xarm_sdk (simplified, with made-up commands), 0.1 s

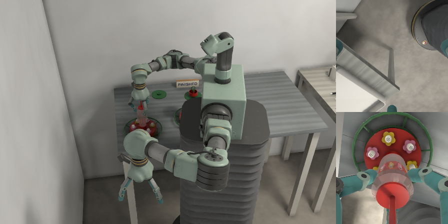R 432 -263 158, 1 0 -100, -100 -7 -1, 49, tips 0 -32 145, 28 17 146, -28 17 146. L 303 422 317, 0 0 -100, 0 -100 0, 142, tips 0 82 147, 71 -41 147, -71 -41 147. Base. Camera 95 1287 1352, 10 -79 -61, -99 -11 -2
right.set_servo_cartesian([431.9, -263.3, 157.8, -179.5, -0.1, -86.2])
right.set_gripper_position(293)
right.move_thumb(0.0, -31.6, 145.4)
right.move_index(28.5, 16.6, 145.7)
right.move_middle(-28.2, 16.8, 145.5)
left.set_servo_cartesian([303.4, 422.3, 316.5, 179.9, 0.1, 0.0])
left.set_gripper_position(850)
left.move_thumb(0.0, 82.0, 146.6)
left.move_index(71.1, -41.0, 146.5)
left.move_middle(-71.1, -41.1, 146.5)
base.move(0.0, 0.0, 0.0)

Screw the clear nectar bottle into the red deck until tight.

right.set_servo_cartesian([430.8, -263.2, 155.8, -179.9, 0.2, -121.2])
right.set_gripper_position(205)
right.move_thumb(0.0, -12.1, 138.3)
right.move_index(0.5, 4.6, 133.7)
right.move_middle(-1.7, 3.1, 133.6)
left.set_servo_cartesian([303.4, 422.3, 316.6, 179.9, 0.1, 0.0])
base.move(-0.1, 0.1, 0.0)
